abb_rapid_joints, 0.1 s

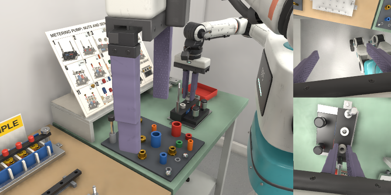R joints 101 74 -97 126 -85 92 -19, 355 -308 74, 0 0 -100, 95 -32 0, 21. L joints 162 55 -121 97 -47 115 -139, 330 320 366, 0 0 -100, 0 -100 0, 128. Torso joints 330. Base. Camera 240 609 549, 27 -84 -47, -95 -31 0
T_ROB_R: MoveAbsJ [101.4,73.6,-96.6,126.0,-85.0,91.6,-19.0], vmax, fine, tool0;
T_ROB_R: g_MoveTo 20.7;
T_ROB_L: MoveAbsJ [162.0,54.6,-121.5,97.5,-47.5,115.0,-138.9], vmax, fine, tool0;
T_ROB_L: g_MoveTo 128.0;
Set_torso [329.9];
Set_base [0.0,0.0,0.0];

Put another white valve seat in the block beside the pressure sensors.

T_ROB_R: MoveAbsJ [100.9,73.6,-96.8,126.1,-85.5,91.2,-19.1], vmax, fine, tool0;
T_ROB_R: g_MoveTo 0.0;
Set_base [0.0,0.1,0.0];
